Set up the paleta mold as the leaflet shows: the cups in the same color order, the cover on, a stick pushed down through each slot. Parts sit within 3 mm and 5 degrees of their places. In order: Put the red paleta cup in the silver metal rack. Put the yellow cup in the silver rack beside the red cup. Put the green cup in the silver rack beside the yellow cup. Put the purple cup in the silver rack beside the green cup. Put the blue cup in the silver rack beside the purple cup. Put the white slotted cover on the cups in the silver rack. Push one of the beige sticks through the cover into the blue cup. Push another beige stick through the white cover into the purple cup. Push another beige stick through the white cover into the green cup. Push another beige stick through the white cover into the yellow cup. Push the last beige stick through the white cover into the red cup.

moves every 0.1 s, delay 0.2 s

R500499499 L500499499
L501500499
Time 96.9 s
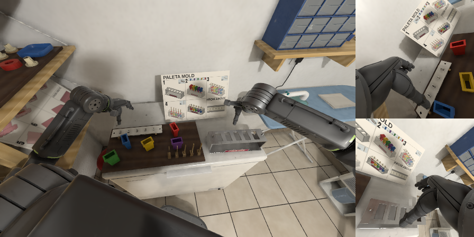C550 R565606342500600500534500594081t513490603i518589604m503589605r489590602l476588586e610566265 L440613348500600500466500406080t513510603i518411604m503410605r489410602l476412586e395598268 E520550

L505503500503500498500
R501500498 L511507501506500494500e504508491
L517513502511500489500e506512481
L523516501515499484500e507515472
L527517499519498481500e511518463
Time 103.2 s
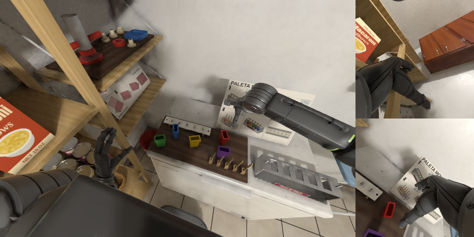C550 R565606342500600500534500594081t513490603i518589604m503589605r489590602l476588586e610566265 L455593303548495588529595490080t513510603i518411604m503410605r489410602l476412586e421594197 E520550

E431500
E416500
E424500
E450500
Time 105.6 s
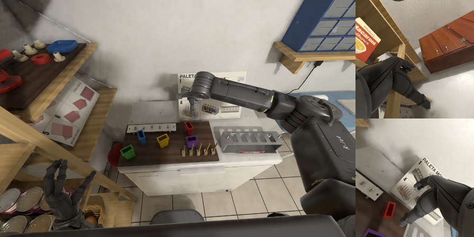C550 R517608358500600500489500599077t513494604i520582605m505585605r492533556l482533550e589565304 L431593280511495599530595502080t513510603i518411604m503410605r489410602l476412586e440594169 E497550

R500517499500479501500t500501500i501500500m500499500r500501500l500499500
R501515500500482501500t500506501i500497501m500496500r500500499l500500499e508510493
R501510499500489500500t500496499i500503500m500500499l501500500
Rr500500501l500500501
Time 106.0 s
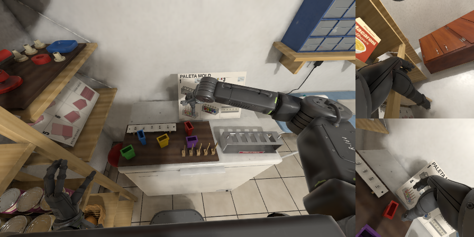C550 R517613359500600500468500595069t513499605i520580606m505582606r492534555l482533550e592566302 L431593280511495599530595502080t513510603i518411604m503410605r489410602l476412586e439594169 E497550

Ri500502499m500501500r500500501l500500501
hold
hold
hold
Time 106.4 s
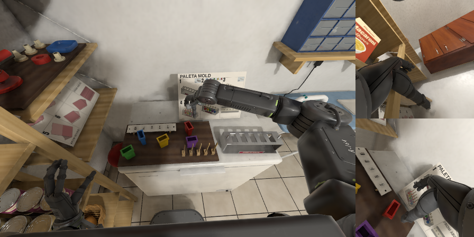C550 R517615359500600500461500592073t513497605i520582605m505582605r492534556l482533550e593567301 L431593280511495599530595502080t513510603i518411604m503410605r489410602l476412586e439594169 E497550

hold
R499499498
hold
hold
R500499498
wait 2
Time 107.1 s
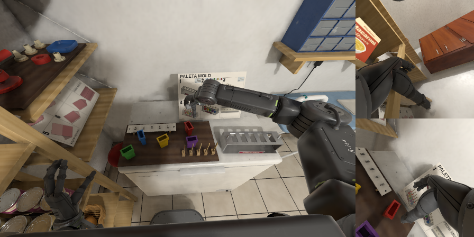C550 R517615358500600500461500592073t513496605i520582605m505582605r492534556l482533550e593567301 L431593280511495599530595502080t513510603i518411604m503410605r489410602l476412586e439594169 E497550

hold
R500502499e500503500 L500502499e500503500
R500508499e500509500 L500509499e500510500
R500517499e500518500 L500518499e500518500
R500525499e500525500 L500526499e500524501
R500530499e500528499 L500530499e500527501
R500529499e500528499 L500529499e500527501
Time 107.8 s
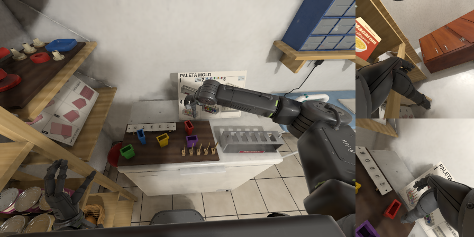C550 R517616359500600500461500592073t513496605i520582605m505582605r492534556l482533550e593567301 L431594280511495599530595502080t513510603i518411604m503410605r489410602l476412586e439594169 E497550

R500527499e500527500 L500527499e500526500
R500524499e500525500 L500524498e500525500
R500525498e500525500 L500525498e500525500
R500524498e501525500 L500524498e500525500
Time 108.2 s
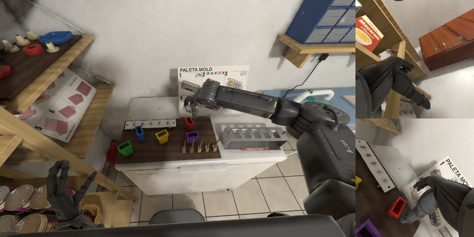C550 R517617359500600500461500592073t513496605i520582605m505582605r492534556l482533550e593569301 L431595280511495599530595502080t513510603i518411604m503410605r489410602l476412586e439596169 E497550

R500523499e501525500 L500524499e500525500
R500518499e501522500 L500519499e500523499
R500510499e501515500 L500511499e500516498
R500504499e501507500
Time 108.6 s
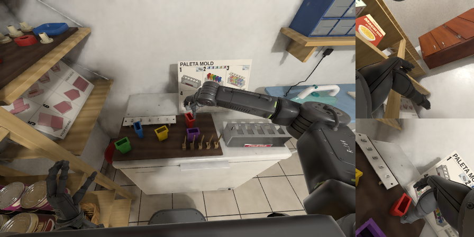C550 R517617358500600500461500592073t513496605i520582605m505582605r492534556l482533550e593569301 L431595280511495599530595502080t513510603i518411604m503410605r489410602l476412586e439595169 E497550

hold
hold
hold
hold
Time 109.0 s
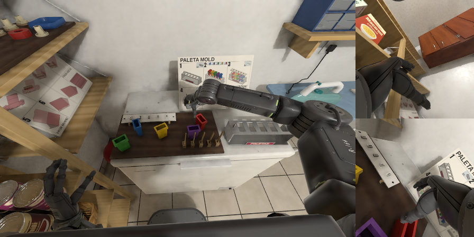C550 R517615359500600500461500592073t513496605i520582605m505582605r492534556l482533550e593567301 L431593280511494599530595502080t513510603i518411604m503410605r489410602l476412586e439594169 E497550

R507500495500499500500
R514501491500497500500
R525503485500495500500
R532504482500493500500
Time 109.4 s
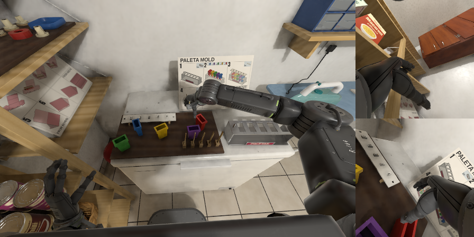C550 R519615357500600500460500592073t513496605i520582605m505582605r492534556l482533550e595567300 L431593280511494599530595502080t513510603i518411604m503410605r489410602l476412586e440594169 E497550

R531504482500493500500
R525504486500495500500
R515508491
R507513496
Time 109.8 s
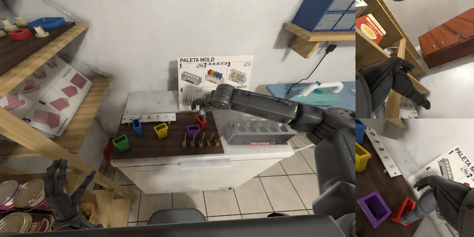C550 R529617352500600501453500588073t513496605i520582605m505582605r492534556l482533550e604567293 L431593280511494599530595502080t513510603i518411604m503410605r489410602l476412586e439594169 E497550

R501516498
R500516499t500502500i500497500m500497500
R500511499t500508500i500491500m500492500
R500507499t500511500i500488500m500488500
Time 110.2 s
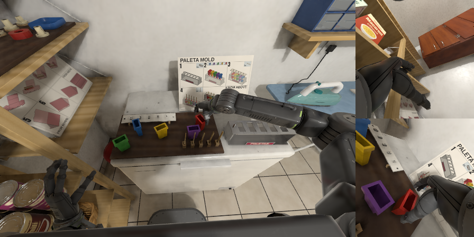C550 R531622351500600500453500588072t513497605i520581605m505581605r492534556l482533550e605569291 L431593280511495599530595502080t513510603i518411604m503410605r489410602l476412586e439594169 E497550

Rt500511500i500494500m500490500
Rt500501500i500499500m500495500
Rt500503500i500498500m500499500
Rt500510500i500494500m500496499r500500498l500500498
Rt501516499i499492500m500494499l501500498
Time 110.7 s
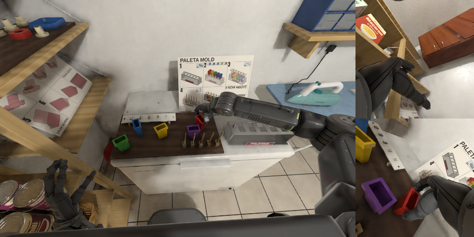C550 R531623351500600500453500588056t513504605i520572605m505572605r492534555l482533550e605569291 L431593280511494599530595502080t513510603i518411604m503410605r489410602l476412586e439594169 E497550

R500498499t501516499m500493499r500500497l501500498
R500489499t501517499i499491500m500492499l501500498
R501477499500501500500r500500498
R505460498500504500500r500500498l500500498e507480499
R511448496500509500500e510474497
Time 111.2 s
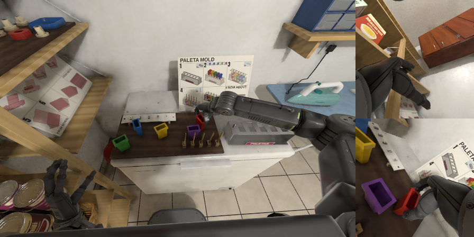C550 R531620351500600500453500588054t513505605i520572605m506572605r492533552l483533547e606568291 L431593280511495599530595502080t513510603i518411604m503410605r489410602l476412586e439594169 E497550

R524443493500513500500r500500498l500500498
R536446489500516500500
R549457486500517500500r500500498l500501498
R558469484500517500500
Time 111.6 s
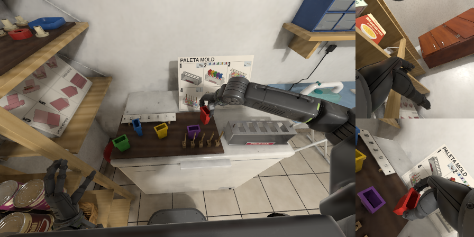C550 R540601349500600501467499595054t513505605i520572606m506572605r492533550l482533545e611560288 L431593280511494599530595502080t513510603i518411604m503410605r489410602l476412586e439594169 E497550

R564482483499517500500
R567491483499517500500r500501499l500501499
R566500483499517500500
R562507484500516499500
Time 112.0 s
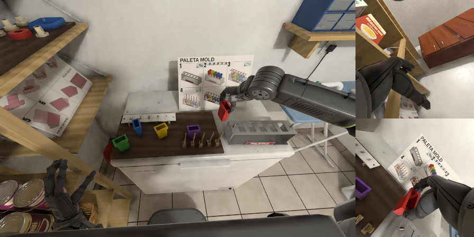C550 R561595343499600501487499599054t513505605i520572606m506572605r492534548l482534543e621555273 L431593280511494599530595502080t513510603i518411604m503410605r489410602l476412586e439594169 E497550

R547515487500511499500
R530519491500506499500t500516499r500501499
R514515495
R505508498
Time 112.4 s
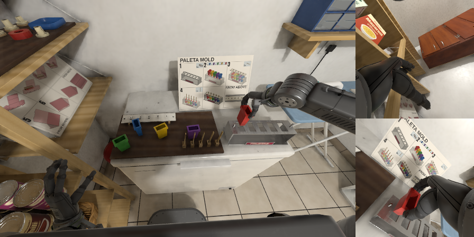C550 R576600340499600501499499600054t513505605i520572606m506572605r492535547l482535543e626554260 L431593280511494599530595502080t513510603i518411604m503410605r489410602l476412586e439594169 E497550

hold
Rt501516499r499501500
hold
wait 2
R499499500
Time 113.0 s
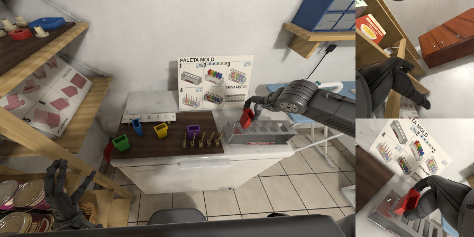C550 R577601339500600501500499600054t512505605i520572606m506572605r491536547l482535543e627554258 L431593280511494599530595502080t513510603i518411604m503410605r489410602l476412586e439594169 E497550

R498499501
hold
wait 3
R499509499499502501500
R499519499499503502500
